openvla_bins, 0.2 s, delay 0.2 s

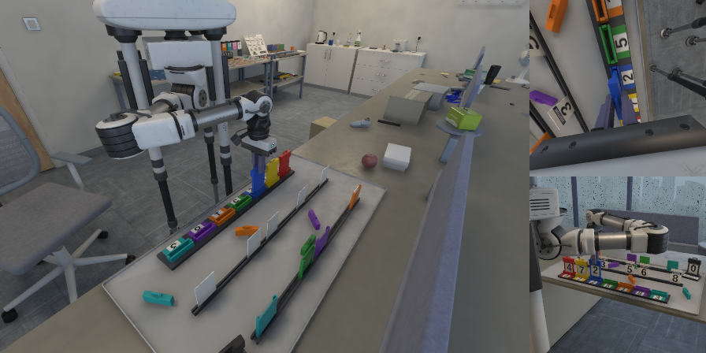R -22 -28 829, -2 82 57, -79 -35 49, 13. Base. Camera 567, 2 -83 -56

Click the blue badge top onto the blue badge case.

128 132 131 128 128 128 0 128 128 128
